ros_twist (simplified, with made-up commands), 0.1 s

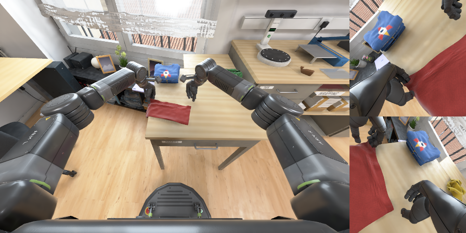R 627 -102 825, -24 -10 -96, 89 37 -26, 26, tips 15 26 124, 21 67 125, 4 68 125, -13 68 122, -28 70 109. L 631 151 800, -32 9 -94, -90 27 33, 21, tips 15 -29 124, 21 -66 125, 4 -65 125, -13 -65 122, -28 -67 110. Base. Head 0 49. Camera 110 0 1332, 60 0 -80, 0 -100 0

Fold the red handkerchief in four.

right_twist: {linear: {x: 0.016, y: -0.071, z: 0.087}, angular: {x: 0.16, y: -0.22, z: 0.12}}
right_gripper: {position: 0.027}
right_thumb: {thumb_x: 0.000, thumb_y: 0.000, thumb_z: 0.000}
right_index: {index_x: 0.000, index_y: 0.000, index_z: 0.000}
right_middle: {middle_x: 0.000, middle_y: 0.000, middle_z: 0.000}
right_ring: {ring_x: 0.000, ring_y: 0.000, ring_z: 0.000}
right_little: {little_x: 0.000, little_y: 0.000, little_z: 0.000}
left_twist: {linear: {x: 0.040, y: 0.010, z: 0.043}, angular: {x: -0.07, y: -0.15, z: -0.22}}
left_gripper: {position: 0.031}
left_thumb: {thumb_x: 0.000, thumb_y: -0.028, thumb_z: 0.000}
left_index: {index_x: 0.000, index_y: 0.023, index_z: -0.006}
left_middle: {middle_x: 0.000, middle_y: 0.030, middle_z: -0.001}
left_ring: {ring_x: 0.000, ring_y: 0.027, ring_z: 0.000}
left_little: {little_x: 0.000, little_y: 0.026, little_z: 0.000}
cmd_vel: {linear: {x: 0.000, y: 0.000}, angular: {z: 0.00}}
head: {pan: 0.00, tilt: 0.00}
